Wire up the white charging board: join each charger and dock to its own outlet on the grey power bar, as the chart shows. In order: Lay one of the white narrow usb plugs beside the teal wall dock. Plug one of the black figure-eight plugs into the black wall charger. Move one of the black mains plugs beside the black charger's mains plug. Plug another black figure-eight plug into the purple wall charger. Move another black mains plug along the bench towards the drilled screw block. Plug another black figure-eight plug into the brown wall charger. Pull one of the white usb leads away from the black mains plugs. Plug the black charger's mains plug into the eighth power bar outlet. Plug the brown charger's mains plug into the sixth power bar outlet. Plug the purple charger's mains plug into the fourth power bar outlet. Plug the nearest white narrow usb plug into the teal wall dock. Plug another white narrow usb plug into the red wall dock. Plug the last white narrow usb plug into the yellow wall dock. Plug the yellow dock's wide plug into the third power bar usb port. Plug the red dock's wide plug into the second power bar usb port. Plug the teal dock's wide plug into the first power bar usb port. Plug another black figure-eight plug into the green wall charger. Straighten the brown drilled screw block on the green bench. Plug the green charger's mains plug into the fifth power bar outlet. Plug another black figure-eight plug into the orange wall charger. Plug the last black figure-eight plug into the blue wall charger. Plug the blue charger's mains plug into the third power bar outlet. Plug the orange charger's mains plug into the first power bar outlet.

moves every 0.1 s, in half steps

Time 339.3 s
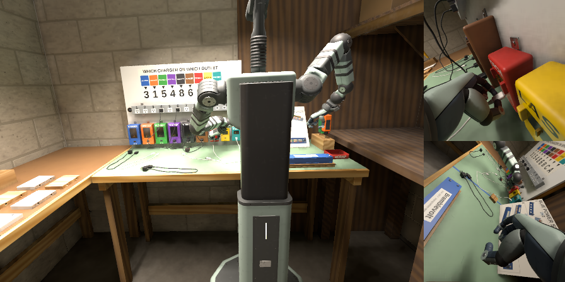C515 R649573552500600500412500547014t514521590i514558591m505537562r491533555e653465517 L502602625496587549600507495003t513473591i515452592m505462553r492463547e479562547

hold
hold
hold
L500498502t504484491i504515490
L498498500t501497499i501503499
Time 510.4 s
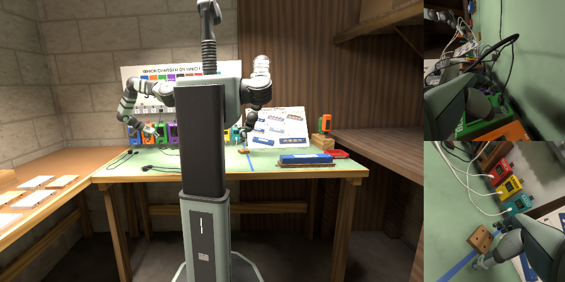C515 R550598582500600499474501597078t513493604i517582606m503586605r489586602e570482549 L396592612503581559400500505034t513484604i520438605m505438605r492466556e394499562

hold
hold
hold
hold
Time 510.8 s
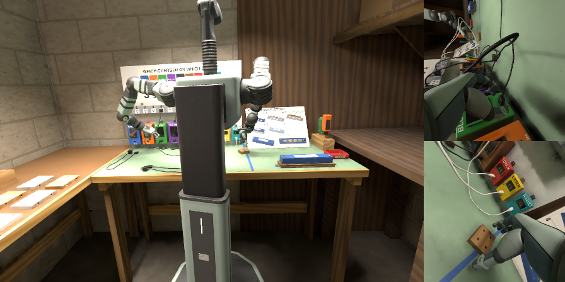C515 R550599582500600500474500597078t513493604i517582606m503586605r489586602e570483550 L396591612503581559400500505034t513484604i520438605m505438605r492466556e394499562

hold
R504498499
hold
hold
hold
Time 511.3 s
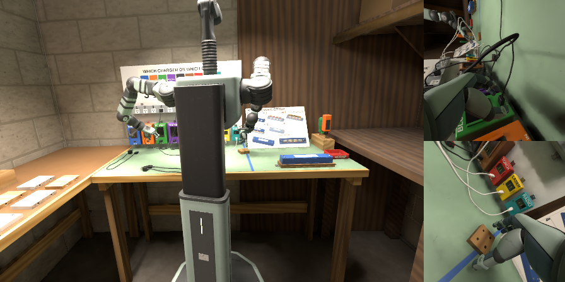C515 R550599582500600500474500597078t513493604i517582606m503586605r489586602e570483550 L396592612503581559400500505034t513484604i520438605m505438605r492466556e394499562

R503512516501502502500t500501500i500503499m500499500r500499500
R504524532
R505538530
R503542516
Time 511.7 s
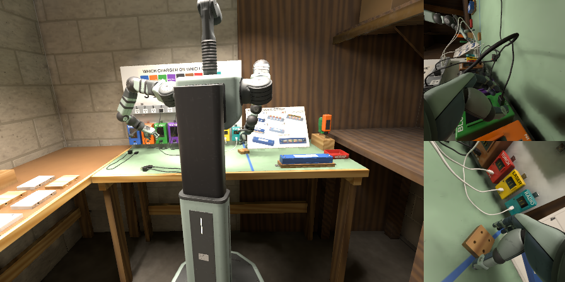C515 R551602587500600500475500597077t513494604i517582606m503585605r489585602e570488552 L396591612503581559400500505034t513484604i520438605m505438605r492466556e394499562

R501542504
R500536500
R501522497
R501508496
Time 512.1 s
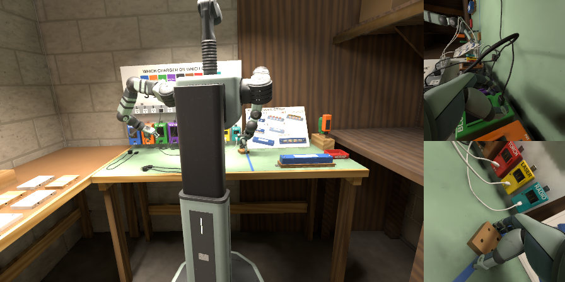C515 R551611588500600500475500597077t513494604i517582606m503585605r489585602e570495554 L396592612503581559400500505034t513484604i520438605m505438605r492466556e394499562

hold
hold
Rt500504501i500504499m500498501r500499500
Rt500507500i500501499m500494500r500495500
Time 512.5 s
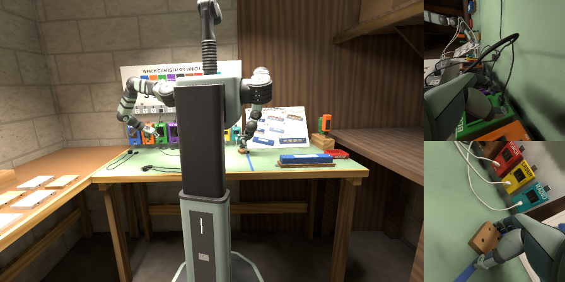C515 R551611588500600500475500597077t513494604i517582606m503585605r489585602e570495554 L396592612503581559400500505034t513484604i520438605m505438605r492466556e394499562

Rt500510500i500497499m500491500r500492500
Rt500511500i500492499m500489500r500490500
Rt500506500i500490499m500489500r500489500
Rt500505500i500490500m500495500r500496500
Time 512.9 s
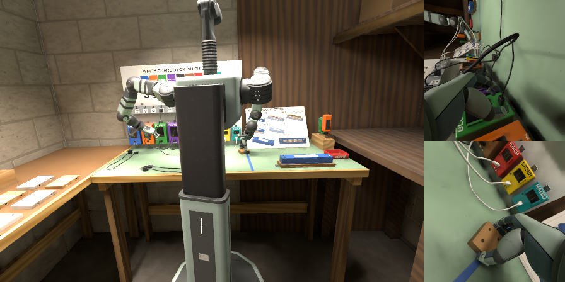C515 R551611588500600500475500597057t513504604i517574605m503573605r489573602e570495554 L396592612503581559400500505034t513484604i520438605m505438605r492466556e394499562

Rt500505500i500500501m501500500r500497500
Rt500514500i500500501m501500500r500500499
Rt500521498i500496500m500498499r500499500
Ri500492500m500495499
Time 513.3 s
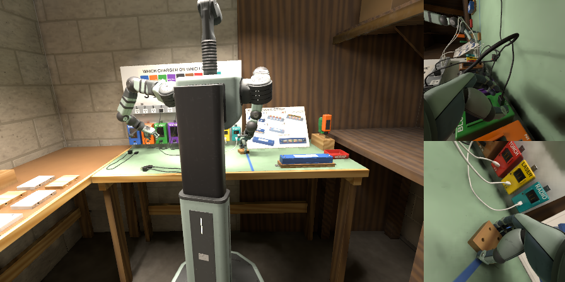C515 R551611588500600500475500597055t513508605i517576606m503576605r489575602e570495554 L396592612503581559400500505034t513484604i520438605m505438605r492466556e394499562

Ri500491500m500493499r501497500
Ri500490500
hold
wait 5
R501492497
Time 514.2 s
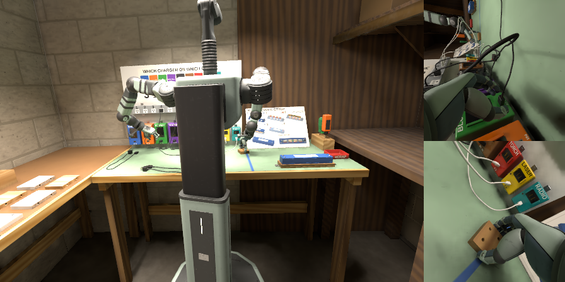C515 R551611588500600500475500597055t513507604i517575606m503575605r490575602e570495554 L396592612503581559400500505034t513484604i520438605m505438605r492466556e394499562

R503486497500498500500
R505486496500484500500
R509492495500470500500
R511496494503462501500
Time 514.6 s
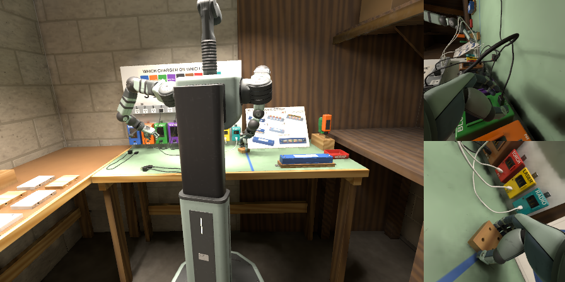C515 R552609588500600500461500592055t513507604i517575606m503575605r490575602e572493553 L396592612503581559400500505034t513484604i520438605m505438605r492466556e394499562

R511498494503462501500
R510498492500462500500
R511498494500462500500
R508500493500460500500
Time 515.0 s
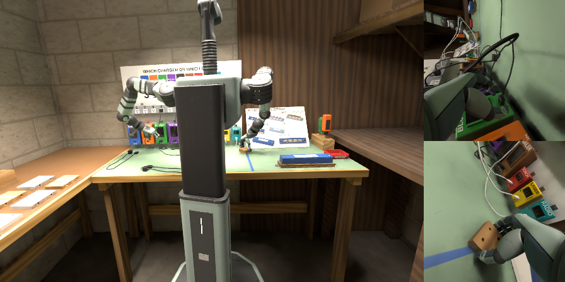C515 R553609587500600500440500580055t513507604i517575606m503575605r490575602e575495553 L396591612503581559400500505034t513484604i520438605m505438605r492466556e394499562

R510500492500460500500
R511498494500462500500
R511498494501462502500
R510498492501462502500
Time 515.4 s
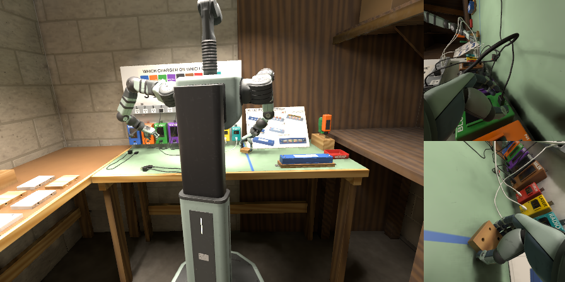C515 R555609586499600500418499557055t513507604i517575606m503575605r490575602e577497553 L396592612503581559400500505034t513484604i520438605m505438605r492466556e394499562

R510500492500462500500
R511498494500462500500
R509500495500464500500
R507504496500478500500
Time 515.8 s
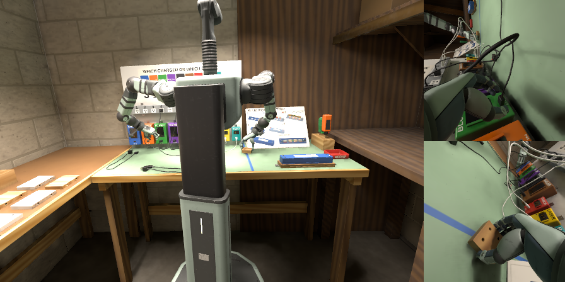C515 R557609585500600500406500534055t513507604i517575606m503575605r490575602e577500553 L396592612503581559400500505034t513484604i520438605m505438605r492466556e394499562

R503508497
R501508497
R499506498
hold
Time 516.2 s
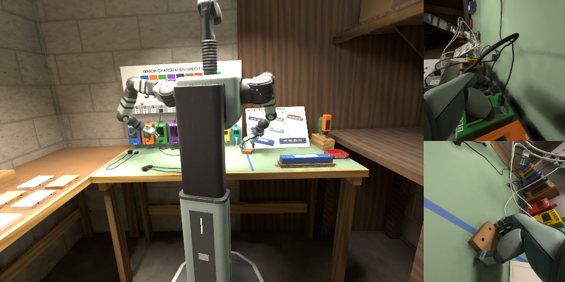C515 R557611585500600500406500533055t513507604i517575606m503575605r490575602e577502553 L396592612503581559400500505034t513484604i520438605m505438605r492466556e394499562

R501500497t498517498i500491500
hold
hold
Rt500509500i500496500m500497500r500498500
Rt501500500i500501500m500499500r500499500
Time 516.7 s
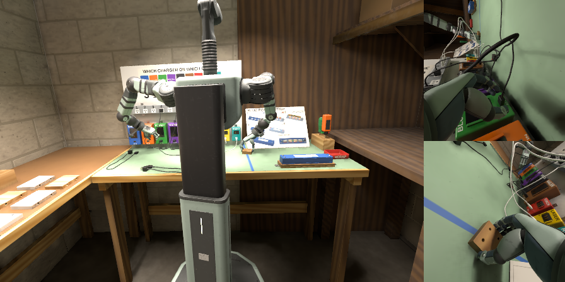C515 R557611585500600500406500533055t512507604i517575605m503575605r490575602e577502553 L396592612503581559400500505034t513484604i520438605m505438605r492466556e394499562

Rt501500500m500501500r500501500
Rt501500500i500501500
Rt501500500i500501500m500502500r500502500
Rt500499500i500502500r500502500
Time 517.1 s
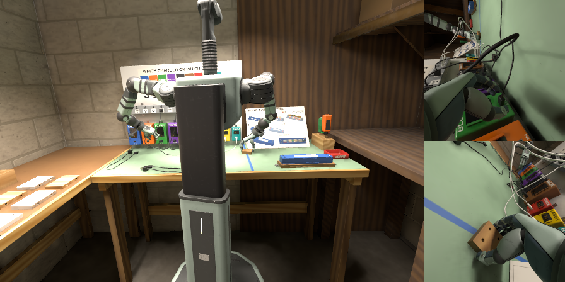C515 R557611585500600500406500533059t513505604i517577605m503577605r490576602e577502553 L396592612503581559400500505034t513484604i520438605m505438605r492466556e394499562

Rt500495500i500505500m500505500r500505500
Rt499490500i500507500m500508500r500508500
Ri500507500
Rm500503500r500503500
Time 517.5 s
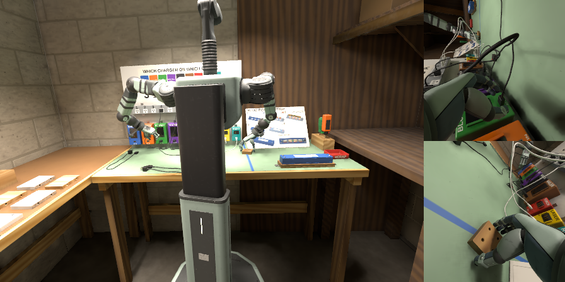C515 R557611585500600500406500533072t513498605i518583605m503583605r490582602e577502553 L396592612503581559400500505034t513484604i520438605m505438605r492466556e394499562

Ri500499500
hold
hold
hold
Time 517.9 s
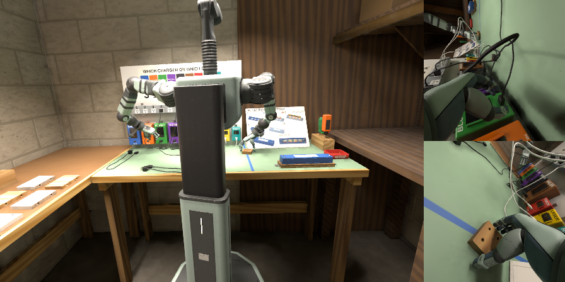C515 R557611585500600500406500533076t513495604i518583606m503584605r490584602e577502553 L396592612503581559400500505034t513484604i520438605m505438605r492466556e394499562

R501494497
R501482497
R501468497
R501454496
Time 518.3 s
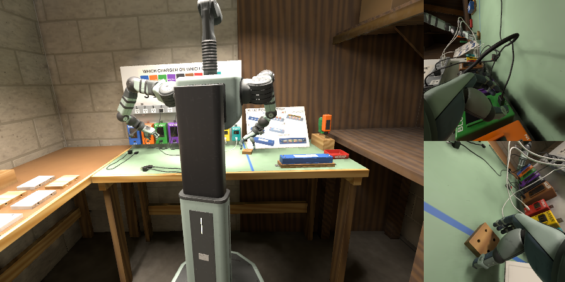C515 R557606585500600500406500533076t513495604i518583605m503584605r490584602e577499553 L396592612503581559400500505034t513484604i520438605m505438605r492466556e394499562

R508438491
R520424479500504500500
R533414466500508500500
R543412457500510500500
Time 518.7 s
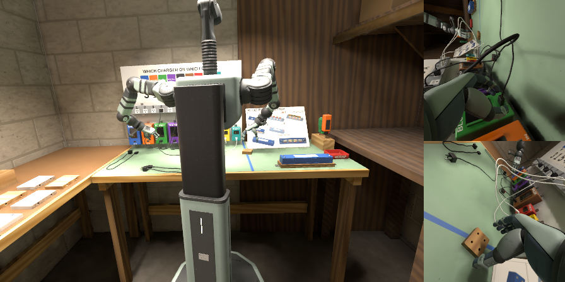C515 R562590581500600500407500537076t513495604i518583605m503584605r490584602e577485548 L396592612503581559400500505034t513484604i520438605m505438605r492466556e394499562

R550414448500512500500
R557420442500514500500
R564428437500514500500
R568438432498516501500
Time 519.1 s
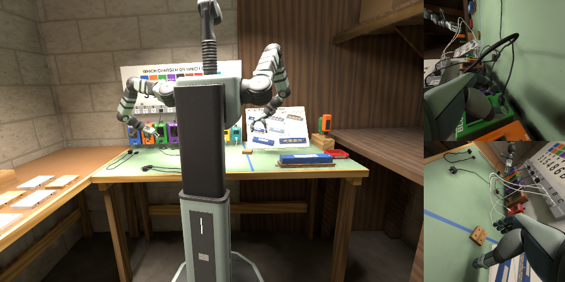C515 R574574569500600501411500546076t513495604i518583605m503584605r490584602e581469537 L396591612503581559400500505034t513484604i520438605m505438605r492466556e394499562

R573448428498518501500
R577460427500518500500
R581474425500516500500
R584488422500516500500
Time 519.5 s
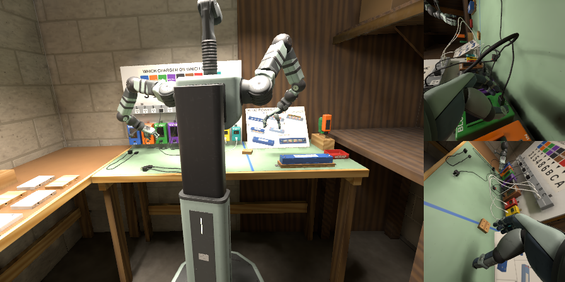C515 R589567554500600500418499557076t513495604i518583605m503584605r490584602e588462524 L396591612503581559400500505034t513484604i520438605m505438605r492466556e394499561

R586502422498516501500
R585514424498516501500
R586522428499516498500
R581524432499514498500
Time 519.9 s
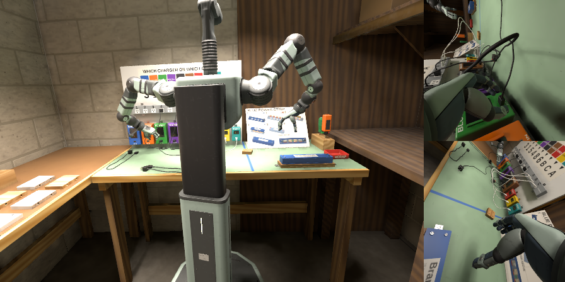C515 R607570539500600500425500566076t513495604i518583605m503584605r490584602e599464515 L396591612503581559400500505034t513484604i520438605m505438605r492466556e394499561

R562520444500512500500
R531510471
hold
R500498500
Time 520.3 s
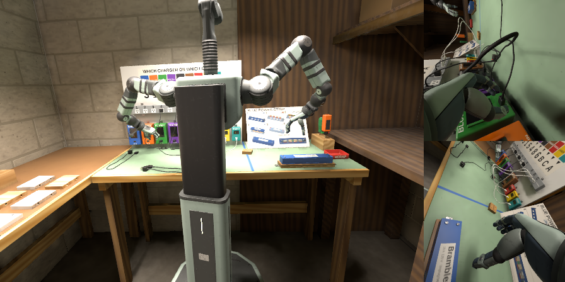C515 R613572533499600500428499569076t513495604i518583605m503584605r490584602e605467510 L396591612503581559400500505034t513484604i520438605m505438605r492466556e394499561

hold
hold
hold
L471494482497498497500t500502501i500497501m500498500
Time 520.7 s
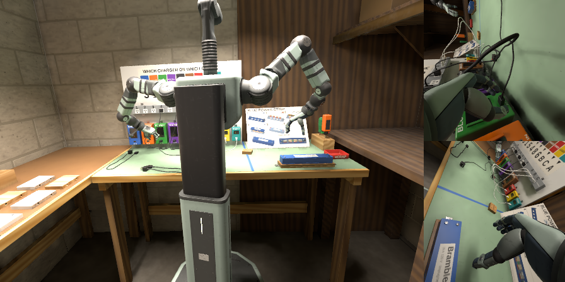C515 R613572533499600500427500569076t513495604i518583605m503584605r490584602e605467511 L396591612503581559400500505034t513484604i520438605m505438605r492466556e394499561

L440492465492494494500
L430492445484486490500i500498500
L441490435479480486500e468514454
L459490433475476483500e473506454
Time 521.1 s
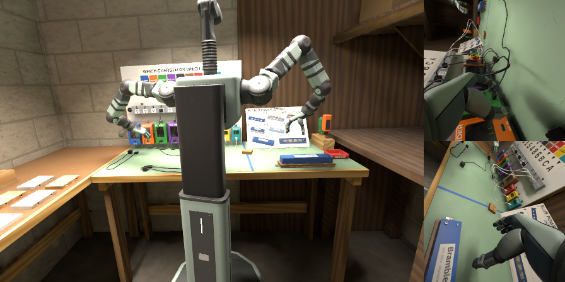C515 R613572533499600500427500569076t513495604i518583605m503584605r490584602e605467511 L383590600505587548401509494038t512486605i520436605m505436605r492466556e388503553

L476492438475476481500
L488492443473476481500
L493492446473476481500
L498494448473476481500
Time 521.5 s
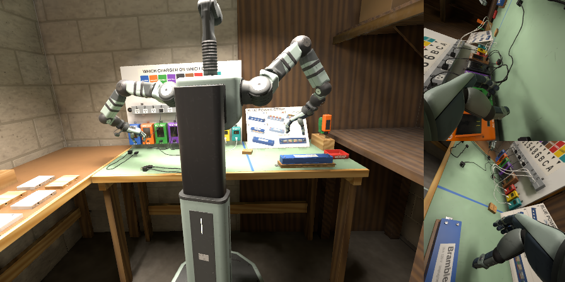C515 R613572533499600500427500569076t513495604i518583605m503584605r490584602e604467510 L380589589510594532405519474038t512486605i520435605m505436605r492466556e385503548

L502496447473476481500
L509496449473478481500
L514494453474478483500e498486492
L519494456474476483500e500480494
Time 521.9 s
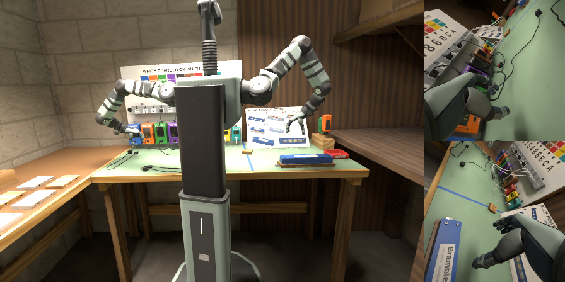C515 R613572533499600500427500569076t513495604i518583605m503584605r490584602e604467510 L382588578518597516414523455038t512486605i520435605m505436605r492466556e385502546

L524494458474476483500
L529496461473476481500
L534496464473478481500
L539496466473478481500
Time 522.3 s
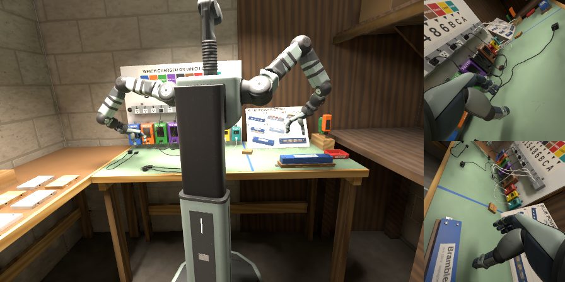C515 R613572533499600500427500569076t513495604i518583605m503584605r490584602e605467511 L389587570529596501426523436038t512486605i520435605m505436605r492466556e386499547

L545498469474476483500
L551498471472476484500
L556496473471476482500
L561498474471476482500
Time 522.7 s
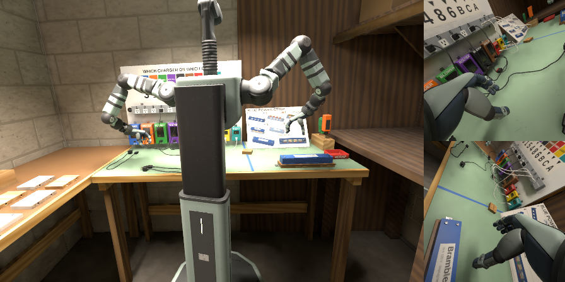C515 R613572533499600500427500569076t513495604i518583605m503584605r490584602e604467511 L400587564542590488442517420038t512486605i520435605m505436605r492466556e388495549

L565500475474476483500
L570500477474478483500
L577502479474478483500
L592506485474478485500
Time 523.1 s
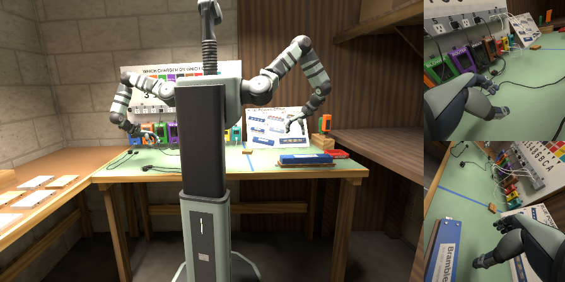C515 R613572533499600500427500569076t513495604i518583605m503584605r490584602e604467511 L416587560555581480457506410038t512486605i520435605m505436605r492466556e391492553

L604510491477482487500
L611514504485488492500
L610516515
L607512520
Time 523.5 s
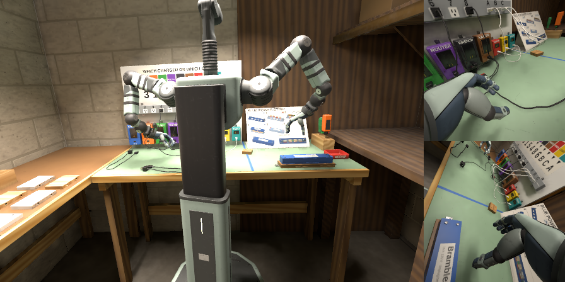C515 R613572533499600500427500569076t513495604i518583605m503584605r490584602e604467511 L439590561560577477464499407038t512486605i520435605m505436605r492466556e393492556

L597508521
L561504514
hold
hold
